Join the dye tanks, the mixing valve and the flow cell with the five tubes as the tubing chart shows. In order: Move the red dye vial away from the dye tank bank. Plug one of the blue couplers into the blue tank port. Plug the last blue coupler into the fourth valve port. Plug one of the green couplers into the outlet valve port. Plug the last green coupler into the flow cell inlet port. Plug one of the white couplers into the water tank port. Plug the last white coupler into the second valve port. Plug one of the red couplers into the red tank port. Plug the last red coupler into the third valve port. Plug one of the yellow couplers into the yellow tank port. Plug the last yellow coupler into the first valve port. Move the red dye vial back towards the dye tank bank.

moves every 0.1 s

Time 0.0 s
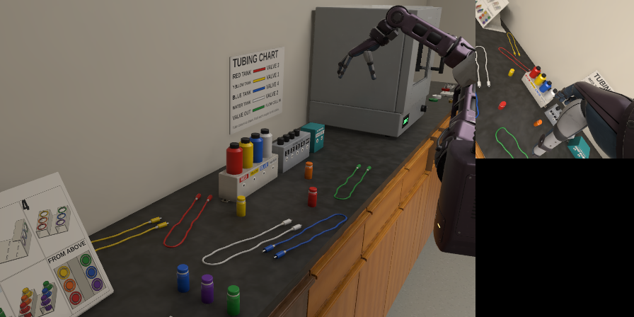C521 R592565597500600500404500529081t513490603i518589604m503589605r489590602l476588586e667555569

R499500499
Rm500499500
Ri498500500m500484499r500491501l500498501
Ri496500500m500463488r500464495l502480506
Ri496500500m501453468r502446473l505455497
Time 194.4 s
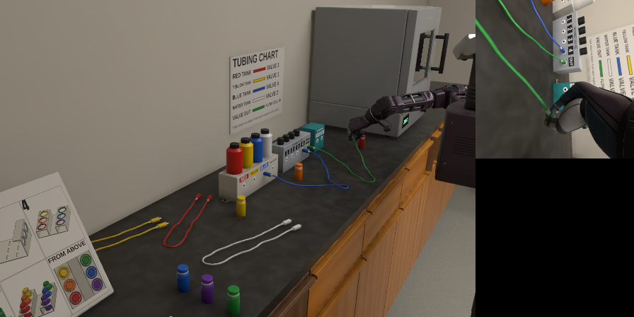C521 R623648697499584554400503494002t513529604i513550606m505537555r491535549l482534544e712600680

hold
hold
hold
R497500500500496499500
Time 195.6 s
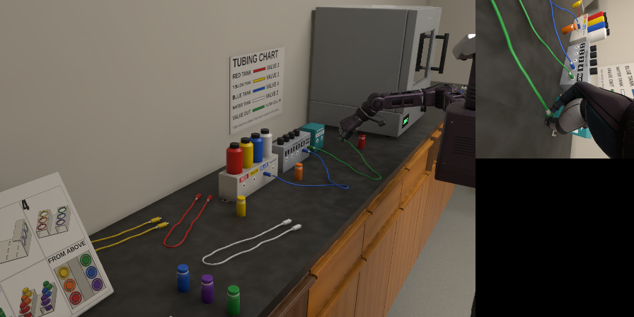C521 R614650703483586549413510451002t513529604i513550606m505538554r491536548l482535544e705600681

R490500504503480498500t502516494i503484494m500500499l500500499
R491499504503480498500i502484494
R491499504504479499500t501513495i501486495r500501499
R490499505504479499500t501512496i501488496
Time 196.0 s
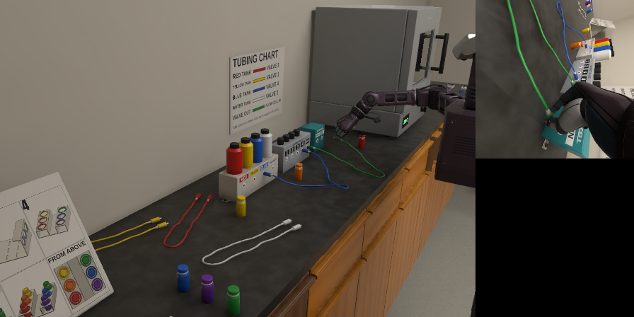C521 R610650705470584545433515428002t513530604i513550606m505538553r491536547l481535543e699601682

R487501507504482499500t501513495i502487495
R483503509503487499500t501512496i502488496
R482506510501493500500t501507498i501492498e474501500
R487504507m500500501r500499501l501500501e482501499
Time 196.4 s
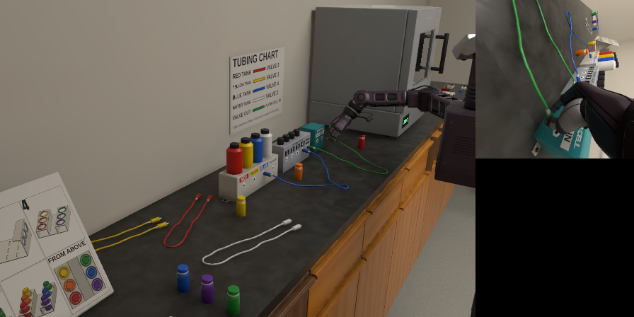C521 R603652709464584542445517418002t513529604i513551606m505538553r491536547l481535543e690603682

Rt500507498
R500499499501500500500
hold
hold
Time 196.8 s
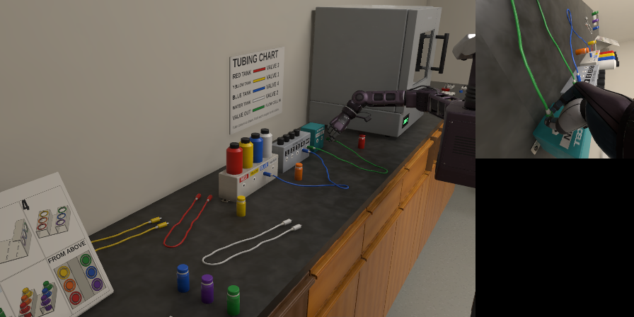C521 R603652710464583542445517418003t513529604i513551606m505538554r492536548l482535543e688603682

R498499500500500499500
R496499502499499498500
R495498503499498497500
R495499503499498497500
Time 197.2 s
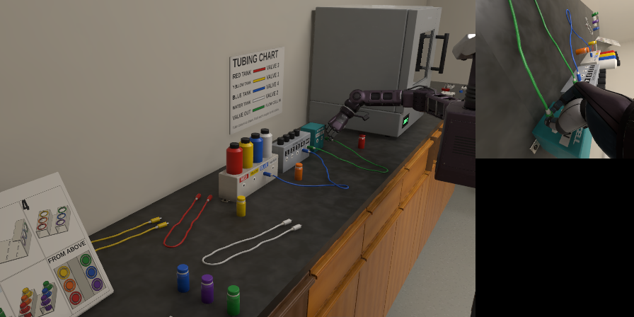C521 R601652711466585540447518417003t513529604i513551606m505538554r492536548l482535543e685603682

R495499503499499498500
R495499503
R495499502
R495499501
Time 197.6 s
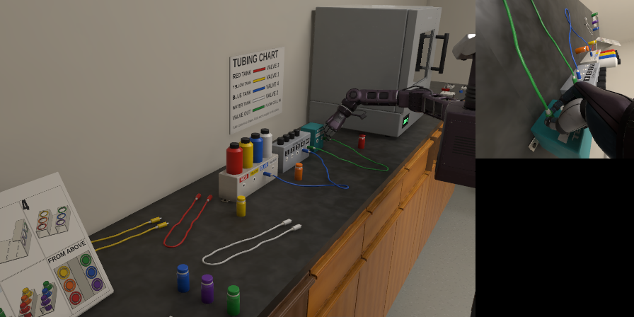C521 R600652712466586539447518417003t513529604i513551606m505538554r492536548l482535543e681603682

R497499501t500508498i501491497m500500501r500500501l500499501
Rt500510497i502489496
Rt500511497i502488496m500500499r500500499l500500499
Rt500513495i502487495l500501499
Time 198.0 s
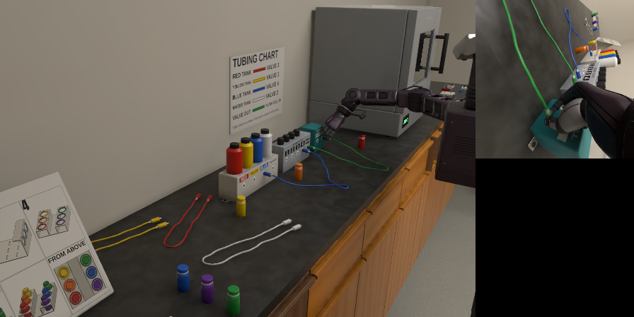C521 R599652713466586539447518417002t514529604i514550606m506538554r492535548l482534543e679603681

Rt500514495i502485495r500501498
Rt500515494i502484494
R497500501
R495500502
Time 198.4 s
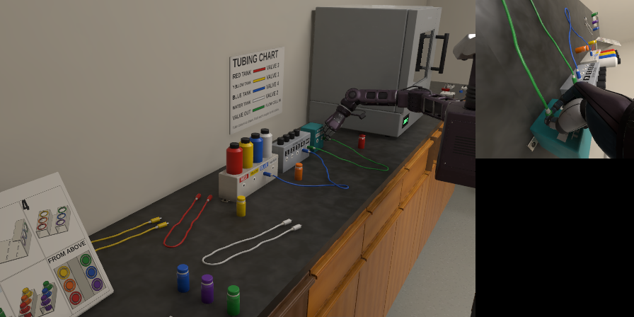C521 R599652713466586539447518417001t514530604i513550606m506538553r492536547l482535543e679603681

R495500502
hold
hold
R499500500t499509497i502489496
